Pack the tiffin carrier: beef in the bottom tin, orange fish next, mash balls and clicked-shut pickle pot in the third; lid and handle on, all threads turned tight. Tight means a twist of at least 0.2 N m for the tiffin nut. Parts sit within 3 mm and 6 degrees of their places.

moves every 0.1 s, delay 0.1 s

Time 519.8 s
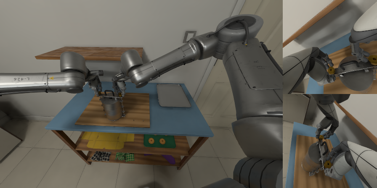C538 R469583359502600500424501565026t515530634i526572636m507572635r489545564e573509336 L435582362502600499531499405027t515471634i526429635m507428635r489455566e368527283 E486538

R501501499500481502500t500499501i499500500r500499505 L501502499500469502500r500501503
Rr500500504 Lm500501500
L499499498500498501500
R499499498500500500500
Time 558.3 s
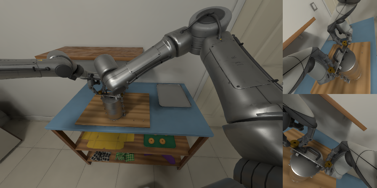C538 R469584359500600500521500598018t516533634i526567636m507567635r489546561e550505337 L435583365500600500429500429017t516466634i526433635m506432635r489454561e367517277 E486538

R500499499500543499500t500515496 L501499499500533500500t501485495
R500500499500539500500t500514496e462498492 L500499499500529500500t501485495
R500500499500525500500t500515496 L501499499500518500500t501485495
Rt500515496 L501499499t500485495m501507497
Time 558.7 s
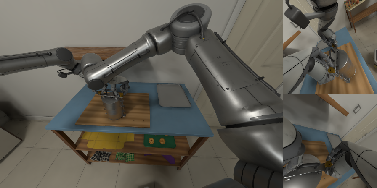C538 R469584359500600501575500566018t516533634i526567636m507567635r488546560e535504334 L435584365501600500404501472017t516466634i526433635m506432635r489454560e369526283 E486538

Rt500514496 Lt500485495
Rt500514495 Lt500485495
Rt500511497i499494498m500495498 L501499499500501500500t500489497i499505499m500506498
R501499499500501500500t500504499i500498499m500498499 Lt500496499i500502499m500502499
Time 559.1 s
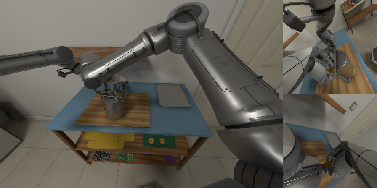C538 R469584360500600501578499563018t516533634i526567636m507567635r488546560e532504333 L435584365501600500403501474017t516466634i526433635m507432636r489454560e369527284 E486538

R501498499500500500500t500499500i500501500m500501500 L501498499t500501500i500499500m499500500
R500498499500495500500 L501497498500498501500m500499500
R501498498500487500500t500499500i500501500m500501500 L502497498500494501500t500501500i500499500
R502498497500471500500t500499500i500501500e522497503 L503497498500481501500i500499500m500499500e497486491
